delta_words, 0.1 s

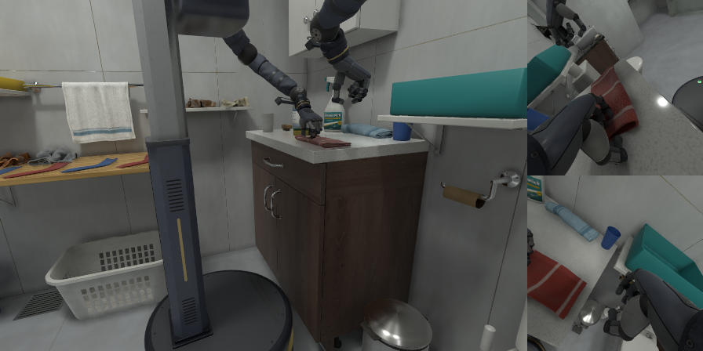R 247 7 787, -3 100 8, 94 0 33, 16, tips 17 25 107, 17 68 108, 7 44 74, -10 40 66, -22 39 59. L 176 142 1047, 3 99 -10, -32 10 94, 22, tips 17 -20 106, 17 -72 107, 6 -43 74, -10 -40 66, -22 -39 60. Base. Camera 1000, -1 26 97, 100 3 0

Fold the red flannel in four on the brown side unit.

R right 0 open 1t500500499i500500500m500500499r500501500l500500500 L down 2 near 2 tipaway 0 close 12t500491498i501509498m501500497r500500497l501500497 B500500500
